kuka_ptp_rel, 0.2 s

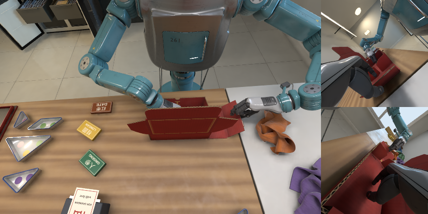R joints 69 31 -63 105 73 -67 -33, 497 -39 17, 18 0 -98, -4 100 -1, 12, tips 15 29 123, 15 66 124, 7 44 67. L joints 54 68 -50 103 132 -57 -76, 466 218 56, 5 -44 -90, -9 89 -44, 19, tips 15 -23 124, 16 -70 125, 6 -44 75. Torso joints 185. Base. Camera 808 -10 633, -52 -11 -84, -10 99 -7

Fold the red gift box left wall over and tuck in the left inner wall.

R: GRIP(8.2)
L: PTP_REL {A1 -0.21, A2 0.23, A3 0.06, A4 0.31, A5 0.08, A6 0.17, A7 -0.05}
L: GRIP(19.1)
